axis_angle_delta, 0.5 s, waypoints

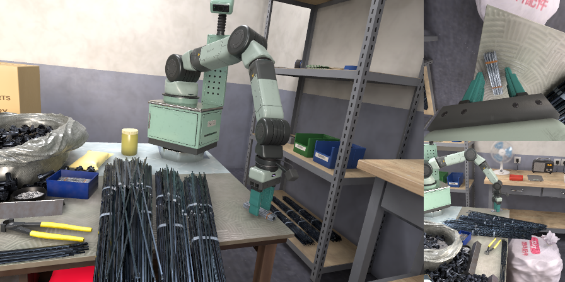R 305 455 18, 0 0 -100, 95 -32 0, 46. Camera 1035 618 375, -88 -41 -24, -44 89 10

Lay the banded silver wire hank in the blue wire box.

position: 0.0 0.0 -0.4; rotation: 0.54 -0.77 0.35 0.1; gripper: 0.6
